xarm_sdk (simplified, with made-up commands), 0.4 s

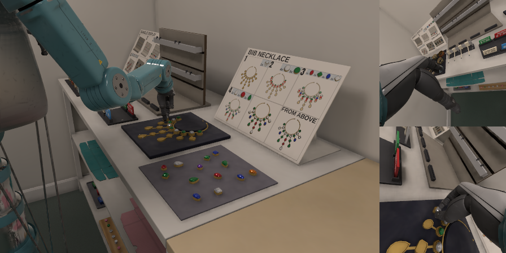R 551 -208 27, 0 0 -100, 96 26 0, 3, tips 15 34 125, 16 60 126, 7 43 66. L 372 283 238, 0 0 -100, -100 0 0, 96, tips 15 12 123, 21 -106 124, 4 -106 125. Base. Camera -297 -807 418, 80 47 -39, 51 -86 0
right.set_servo_cartesian([551.1, -207.9, 27.3, 180.0, -0.3, 105.3])
right.set_gripper_position(28)
right.move_thumb(15.2, 33.6, 124.9)
right.move_index(15.6, 60.2, 126.1)
right.move_middle(6.8, 43.4, 66.4)
left.set_servo_cartesian([371.8, 283.3, 238.3, -180.0, 0.0, -90.0])
left.set_gripper_position(850)
left.move_thumb(15.2, 12.0, 123.1)
left.move_index(21.2, -105.7, 124.2)
left.move_middle(4.1, -106.2, 125.3)
base.move(0.0, 0.0, 0.0)

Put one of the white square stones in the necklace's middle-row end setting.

right.set_servo_cartesian([551.1, -207.9, 26.3, 180.0, -0.3, 105.3])
right.set_gripper_position(63)
right.move_thumb(14.9, 30.5, 125.1)
right.move_index(15.5, 63.8, 126.4)
right.move_middle(6.7, 43.3, 66.2)
left.set_servo_cartesian([371.9, 283.2, 238.3, -180.0, 0.0, -90.0])
